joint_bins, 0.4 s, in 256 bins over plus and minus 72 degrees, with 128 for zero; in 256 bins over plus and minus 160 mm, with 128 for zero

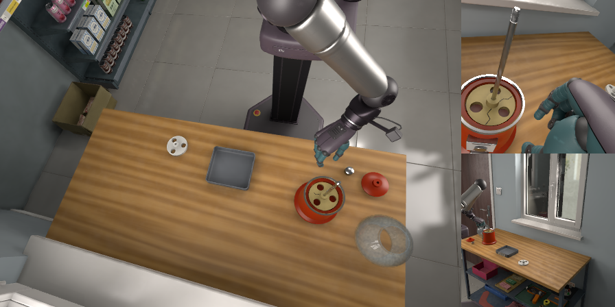R joints 2 56 50 118 80 -76 -10, 459 167 202, 23 10 -97, 59 -81 5, 20, tips 15 22 124, 15 71 126, 6 43 75, -10 40 66, -21 39 60. Torso joints 838. Base. Camera 735 28 939, -31 -20 -93, -23 96 -14

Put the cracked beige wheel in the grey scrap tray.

133 134 124 120 121 133 132 53 128 128 128 128 128 128 128 128 128 128 128 128 128 128 128 129 128 128 128
